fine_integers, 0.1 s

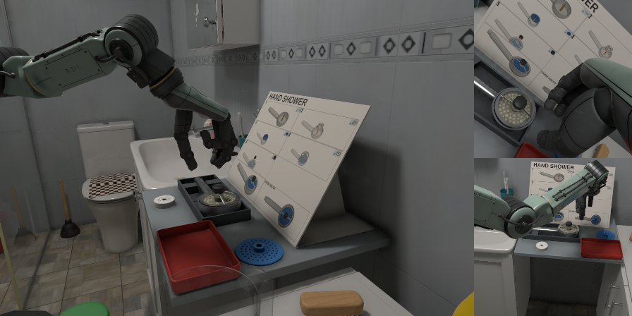R 802 -144 155, 0 0 -100, 88 47 0, 33, tips 20 30 149, 30 82 150, 8 83 150, -13 48 80. Base. Camera 901 -775 342, -5 96 -28, 100 4 -2
80164,-14409,15517,16090,26939,-41,3334,1956,2992,14859,3031,8200,15042,798,8272,15007,-1322,4836,7994,0,0,0

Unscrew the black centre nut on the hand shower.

80569,-11853,15569,15616,27212,-48,3297,1970,2969,14862,3027,8194,15044,796,8279,15004,-1319,4836,8005,1,0,-260
